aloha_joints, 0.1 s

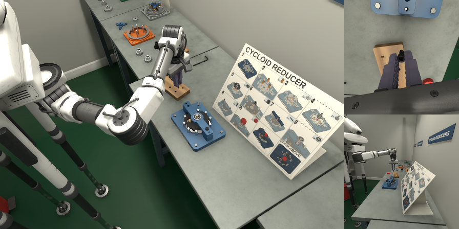R joints 63 99 -77 110 102 -99 -62, 694 -53 130, 1 0 -100, -93 -36 -1, 12. Torso joints 595. Base. Camera 411 -754 846, 21 60 -77, 90 -42 -9
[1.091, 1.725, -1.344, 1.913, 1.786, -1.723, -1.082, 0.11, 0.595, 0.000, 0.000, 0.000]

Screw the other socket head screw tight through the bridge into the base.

[1.133, 1.706, -1.337, 1.899, 1.773, -1.738, -1.540, 0.00, 0.596, 0.000, 0.000, 0.000]
